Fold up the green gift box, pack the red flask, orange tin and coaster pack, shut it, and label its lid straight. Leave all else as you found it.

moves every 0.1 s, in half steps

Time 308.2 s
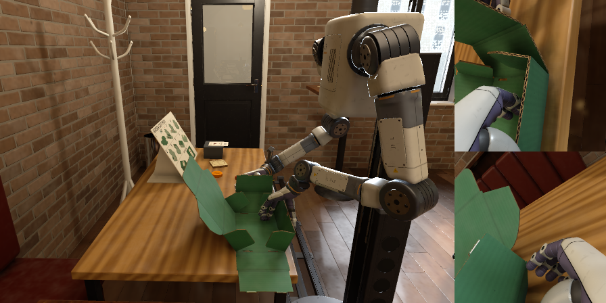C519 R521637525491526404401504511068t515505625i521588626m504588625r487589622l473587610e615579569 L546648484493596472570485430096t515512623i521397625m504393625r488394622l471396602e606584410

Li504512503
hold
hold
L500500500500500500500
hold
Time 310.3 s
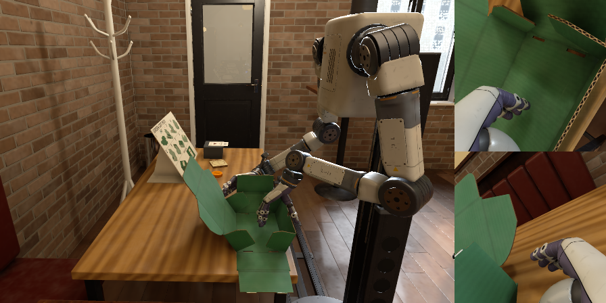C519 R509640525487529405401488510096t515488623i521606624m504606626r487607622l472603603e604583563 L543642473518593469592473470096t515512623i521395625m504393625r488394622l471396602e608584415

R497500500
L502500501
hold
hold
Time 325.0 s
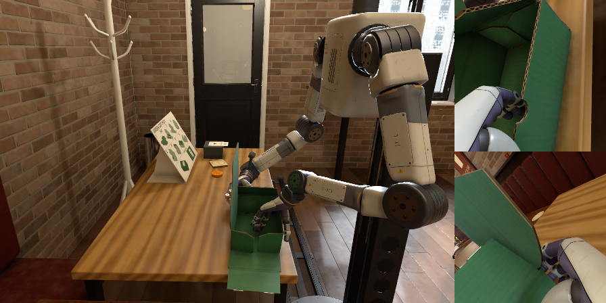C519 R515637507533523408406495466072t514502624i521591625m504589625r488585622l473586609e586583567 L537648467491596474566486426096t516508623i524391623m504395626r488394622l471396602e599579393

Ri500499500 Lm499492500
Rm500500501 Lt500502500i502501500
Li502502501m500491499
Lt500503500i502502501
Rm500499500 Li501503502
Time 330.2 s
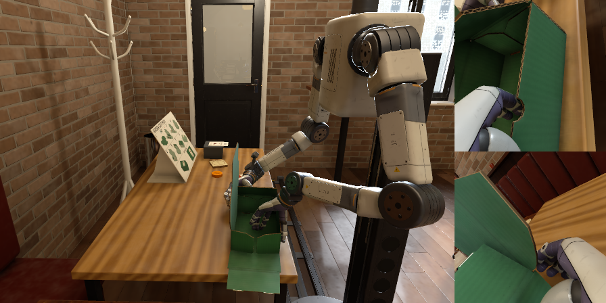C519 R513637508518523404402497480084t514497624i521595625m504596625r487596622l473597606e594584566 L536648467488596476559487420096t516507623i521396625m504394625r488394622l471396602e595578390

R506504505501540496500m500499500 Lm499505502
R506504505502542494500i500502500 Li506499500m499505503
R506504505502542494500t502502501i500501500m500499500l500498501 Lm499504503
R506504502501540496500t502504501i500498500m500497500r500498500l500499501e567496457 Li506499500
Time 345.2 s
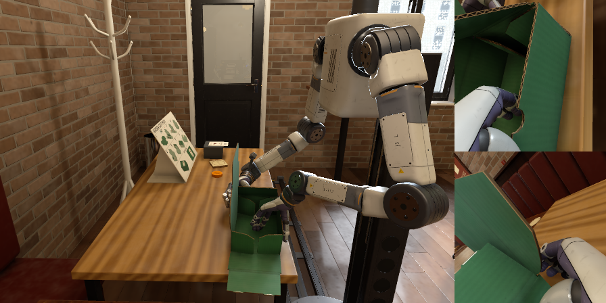C519 R513637504527523407405493470090t513491624i521596626m504596625r487597622l472597606e588584565 L537649468488596474566488425096t515508623i521392623m504396625r488394622l471396602e600579393

R503502490498502499500t508504501 Lm511494501
Rt508505501 Lt500499500
Rt508505501 Li501495497
Rt508506501 Lm512493501
Rt509507501
R498502489t509507501
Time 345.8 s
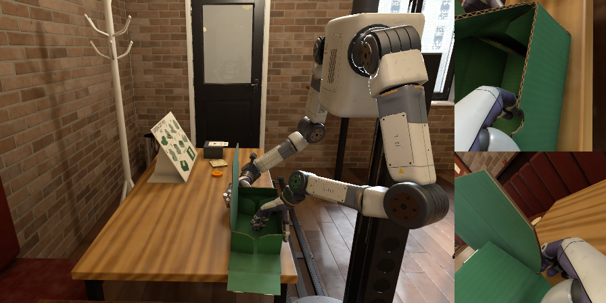C519 R514637504528523407405492470088t514494623i521596626m504596625r487597622l472597606e588584565 L537649467488596474566488426096t516508623i521392623m504395625r488394622l471396602e600579393

Rt509508502 Lm512492500
Rt509508502
Rt509509502 Li502495497
Rt509510502 Li502495497m512492500
Li501496497m512491500
Rt509511502 Lt500499501
Rt509512502 Li501496498
Lm512491500
Rt509513502 Lt500499500m512491500
Rt510513502 Lt500500499i501497498
Lm512490500
Rt510514502 Li501497498
hold
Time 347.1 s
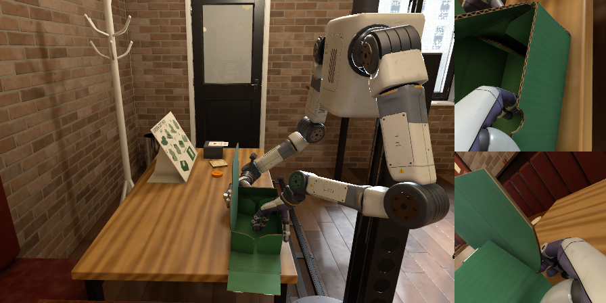C519 R514637505528523407405492470086t515495624i521596626m504596625r487597622l472597606e588584565 L537649467488596474566488426096t516508623i521392623m504395625r488394622l471396602e600579393

Rt510515502
hold
Li501497498m513489499
Rt510515501 Li501497498
Rt510516501 Li501497498
Lm513488499
R494498485
R494498485498508499500t509516502i500499500
R497500490498520496500
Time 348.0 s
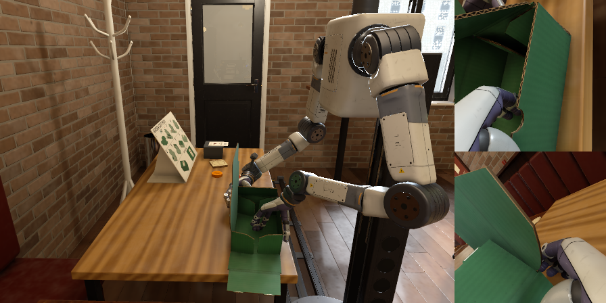C519 R514637505526523406405492471085t515496624i521596626m504596625r487597622l472597606e589584565 L537649467488596474566488426096t516508623i521392623m504395625r488394622l471396602e600579393

R500500497500534493500t509518502m500499500r500499500l500499500
R503500500500540493500 Li501497498
R504500498499542492500t505510501l500499500 Lt499499500m513487499
R502502497499542492500t502509501i500498500m500498500e573496469
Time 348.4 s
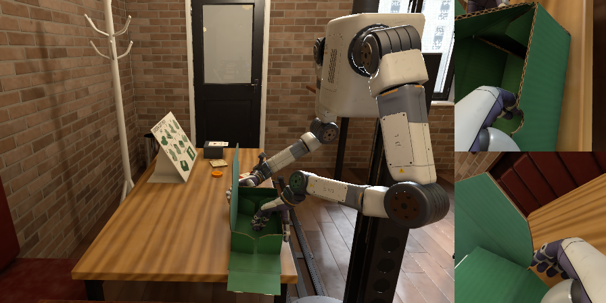C519 R515637508504524403400497495083t513498624i521595626m504596625r487596622l473596606e601584564 L537649467488596474566488426096t516508623i521392623m504395625r488394622l471396602e600579393

R502502494500542493500t502503500i499500500m500499500r500499500l500500501 Li501497498
R504504495500544493500t503508501i500498500m500498500 Li501497498
R505506494499542494500t503503501i500501500m500499500r500497500l500498501 Li501497498m513487498
R506504489500538497500t504510501i500497500m500498500 Li501497498
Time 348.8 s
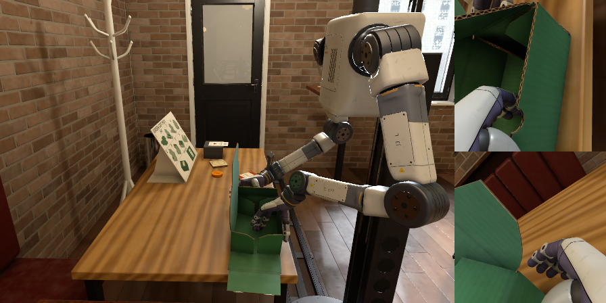C519 R515637512480525405402501521083t511496623i521594626m504594625r488594622l472595607e614582558 L537649467488596473566488426096t515508623i521392623m504394625r488394622l471396602e600579393

R505502486503536500500t504518502i500493501m500496500r500495500l500496502 Lm513486498
R507502483502534501500t504529501i500487501m500493500
R506502482502532504500t504530500i500488500m500493500r500495500l500495502
R503502480504530505500t505533497i500488499m500493499e532492417 Lt500502500
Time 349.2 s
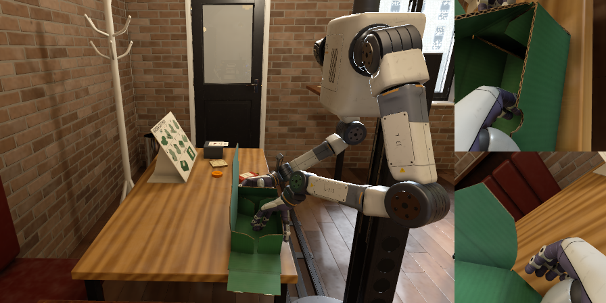C519 R518637513463527411408499539050t510518624i521581626m504586625r488589622l472590609e623581548 L537649467488596473566488426096t515508623i521392623m504394625r488394622l471396602e600579393

R497500483507528508500t506524496i500489498m500490499r500495500l500495501e524492428 Lt500504500
R498496486510518513500t505484501i500505500m500499501l500497500e515494446 Lt500504500i501498498
R500494493514510518500t504475503i500506500m500499501r500495500l500496500e509496464
R503492492517504520500t504469503e506496475 Lt500501500i500498499
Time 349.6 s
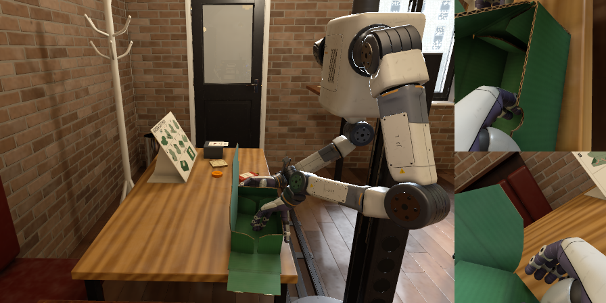C519 R518636512450530418413485547040t513527623i521581626m504582625r488584622l472585609e627579538 L537649467488596474566488426096t515512623i521392623m504394625r488394622l471396602e600579393

R505494486517502520500t505472502i500498500m500497500r500495500l500497500e505496479
R506496482517502520500t505473501l500497500e503498482 Li500498499
R507496480517500520500t506473501m500497500e501498486
R507496478521498523500t507472501e497500490 Lt500499500
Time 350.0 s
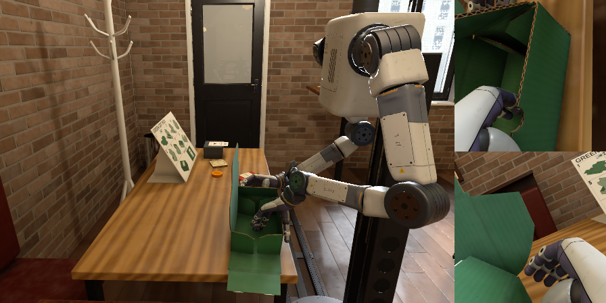C519 R520634512445533423417466545042t512521623i521579626m504579625r488580622l472582609e628579536 L537649467488596474566488426096t515513623i521392623m504394625r488394622l471396602e600579393

R504496478521496525500t505485502i500499500r500499500l500499500e492504497 Lt500498500
R505498476521494528500t506484501e489508502 Li501498499
R505500476521492528500t505491501i500498500m500499500r500498500l500498500e486508505 Lt500498501
R504498478521494528500t506487502i500499500l500499500e485506506 Lt500498501
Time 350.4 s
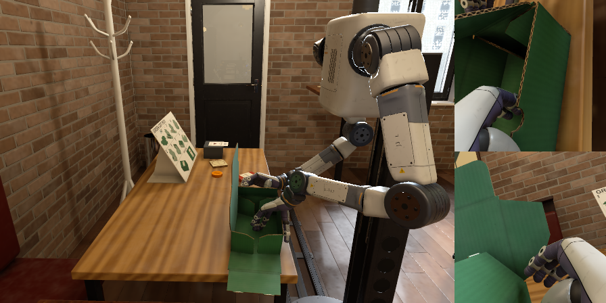C519 R521633511441534427425443534039t511524623i521578626m504578625r488578622l472580609e627580538 L537649467488596474566488426096t515511623i521392623m504394625r488394622l471396602e600579393

R503498480520494527500t507486502i500499500m500499500l500499500e484506501
R501498481520494527500t509484502m500499500e484508495 Lt500497500
R501500481519494524500t510483502
R500502483511496516500t512482502
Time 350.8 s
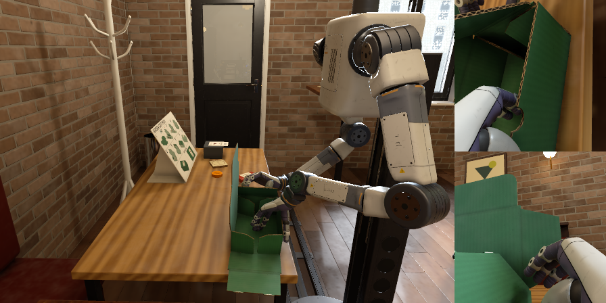C519 R522631510437533430437425521039t510522623i521577626m504577625r488578622l472580609e624581539 L537649467488596474566488426096t516508623i521392623m504394625r488394622l471396602e600579393

Rt513481502
Rt514481501
R496506485t515480501
Rt516481501 Lm513486498
Rt517481500
Rt517480500
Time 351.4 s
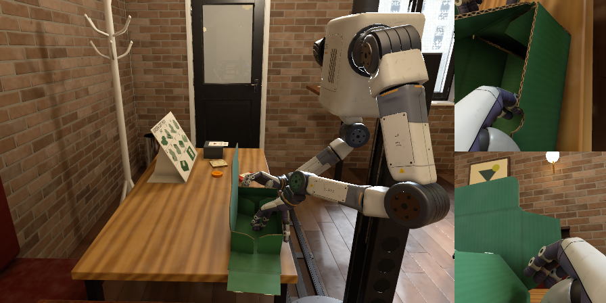C519 R522631510437533430438424521043t511519624i521577626m504577625r488578622l472580609e624581539 L537649467488596474566488426096t516508623i521392623m504394625r488394622l471396602e600579393

Rt518480500
Rt518481500
Rt519481500 Lm512485498
R500506480502496501500t519480499
R501504478510488510500t520480499
R501502476517482517500t520480499 Li500498498
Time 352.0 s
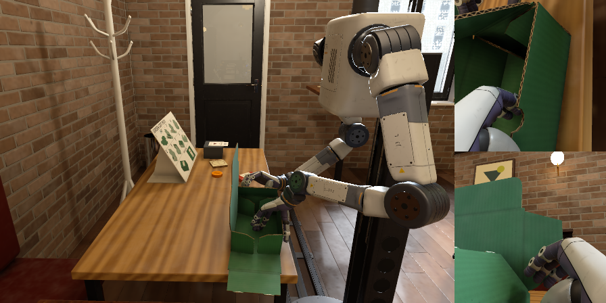C519 R522631510437534430440421515046t513516624i521577626m504577625r488578622l472580609e623581540 L537649467488596474566488426096t516508623i521392623m504394625r488394622l471396602e600579393

R500502473519478521500t520482499
R502504474520478520500t508493501i500499500
R500504473521480523500t503506500i500496499m500498499
R499504474519480521500t502513499i500494499r500501500l500501500 Lm513485497
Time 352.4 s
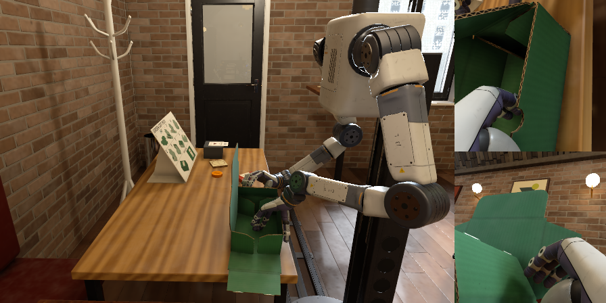C519 R523631508442537427454412493049t513512624i521576626m504577625r488578622l472580609e619582546 L537649467488596474566488426096t516508623i521392623m504394625r488394622l471396602e600579393

R495502479519476519500t502514498i500495499m500498499 Li501497498
R490500483519472514500t504513499m500499500e467504541 Lt500503500
R486500485517470510500t505508500i500502500m500501500e464504545 Lt500504500
R485500486515468506500t504502501i500506501m500503501r500501500l500501500
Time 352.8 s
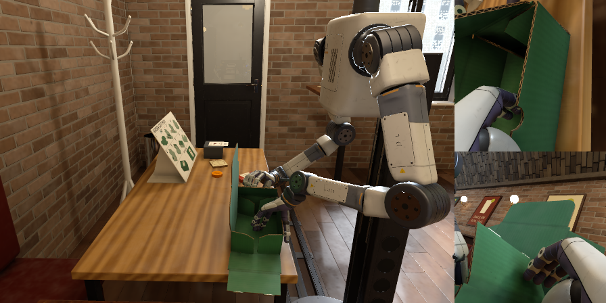C519 R524631506452543423466410471042t511516624i521572625m504575624r488579622l472581609e614583554 L537649467488596474566488426096t515511623i521392623m504393625r488394622l471396602e600579393

R488500486515466504500t504499501i500507501m500504501 Li501498499
R488500486516466505500t504498501i500506501
R490504487518466503500i500503500m500502500 L508538496489508482500m512487499
R490506487518468503500t504500500i500502500r500501500l500501500 L505538496489512482500t499500500m512488499
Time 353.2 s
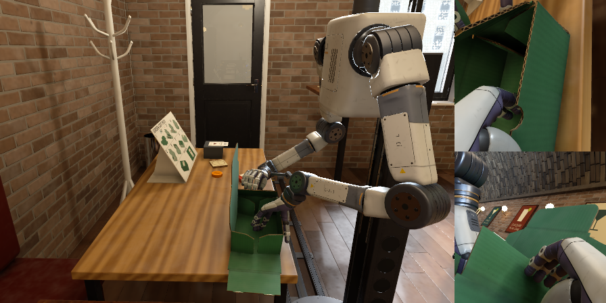C519 R524631505470552420478415452051t513513624i521579626m504579625r488579622l472581609e606583563 L537649467488596474565488425096t516513623i521392623m504393625r488394622l471396602e599579393

R491506488520470503500t504501500 L505538496487514483500
R491506488525478503500t504501500 L506538495487514483500t499499500
R491508488530488503500 L506538495487514480500m513486498
R492510487535496503500t500502500i500499500l500499500 L506538495487512480500
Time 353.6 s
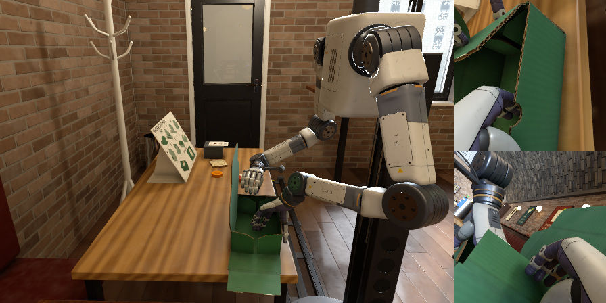C519 R523631503480566428489425435051t517513624i521580626m504579625r488580622l472582609e601582570 L536649467486596474560488421096t516512623i521393624m503395625r488394622l471396602e597578391

R494510488538500503500e506486532
R494510488539502504500t499503500m500499500r500494500l500494500e502486534
R493512490539502504500t499507500i500497500m500498500 L510538497489506482500t499499500m513485498
R490510493532502504500t499508500i500496500 Lm514484497
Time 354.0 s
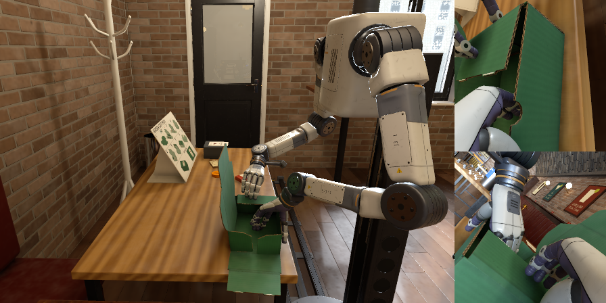C519 R523634502478583449491446416049t516514624i521579626m504579625r488576622l472577610e602579577 L536649467485596475558488420096t516512623i521393624m504395625r488394622l471396602e596578390

R491506496516500502500m500498500 Lt499499500
R491504498504500501500 Lt499499500
Rt498504500i500499500 Lt499498500i502496498
Rt498503500m500501500 Lm514483497
Rt498502500 Lt499498500
Rt498501500i500500499 Lt499498501
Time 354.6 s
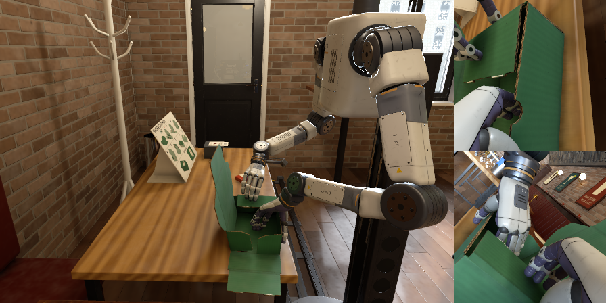C519 R523634502477586455492453412048t517515625i521578626m504577625r488574622l472576609e601578578 L536649466486596475558488420096t515509623i521392623m504395625r488394622l471396602e596578390

Ri500501500m500501500 Lt499499500
hold
Lm515483497
Rt499501500
hold
Lm515483496
hold
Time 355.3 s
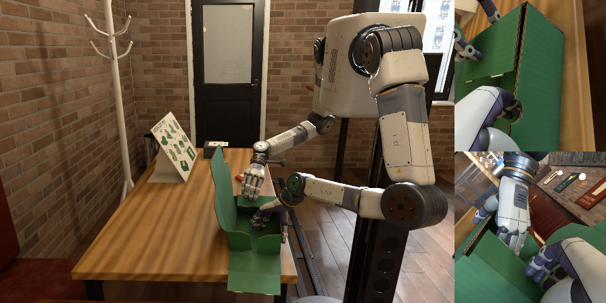C519 R523634502476586455492452412050t516513625i521579626m504578625r488574622l472576609e601578578 L536649466486596475558488420096t515508623i521392623m504395625r488394622l471396602e596578390

Lm515482496
hold
Li502496498m513485497
Lt500499500m513485498
Lm513486498
Lm512486498
hold
Lt500501500m512487498
hold
Lm511487499
hold
Lt500499500m511488499
hold
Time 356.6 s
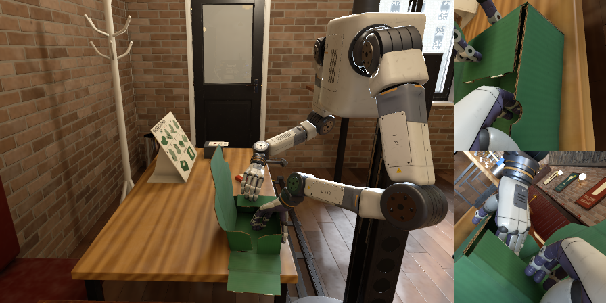C519 R523634502476586455492452412050t516513625i521579626m504578625r488574622l472576609e601578578 L536649467486596475558488419096t516508623i521392623m505393625r488394622l471396602e596578390

R493508500506500499500 Lm511488499
R494512495519502501500 Lm510488499
R492516494529506504500t500505499i500498500m500499500
R492518494531506505500t501509499i500496500
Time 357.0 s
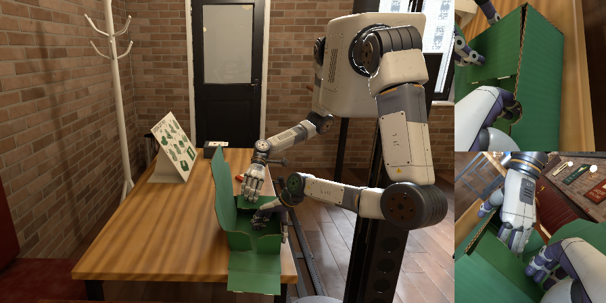C519 R523635501474590466491462408050t516514625i521579626m504578625r488574622l472576609e600577579 L536649467486596475558488419096t516508623i521392623m504393625r488394622l471396602e596578390

R491518496525504506500
R491514498515502504500m500499500
hold
hold
